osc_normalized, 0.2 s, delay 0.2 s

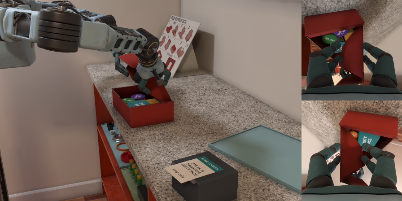R 498 -195 1031, 30 59 -75, -93 3 -36, 48, tips 19 -33 131, 19 32 131, -19 33 131, -19 -35 131. L 490 34 1030, 35 -57 -75, 93 9 36, 48, tips 18 32 131, 19 -32 131, -19 -33 131, -19 35 131. Base. Camera 127 -1343 1389, 28 90 -33, 95 -31 -3

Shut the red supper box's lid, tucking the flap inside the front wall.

[-0.030, -0.031, -0.013, -0.221, -0.022, 0.187, 0.13, 0.000, 0.000, 0.000, 0.000, 0.000, 0.000, 0.000, 0.000, 0.000, 0.000, 0.007, 0.001, -0.031, 0.030, -0.015, 0.211, -0.003, -0.182, 0.13, 0.000, 0.000, 0.000, 0.000, 0.000, 0.000, 0.000, 0.004, -0.006, 0.000, -0.007, 0.001, 0.000, 0.000, 0.000]
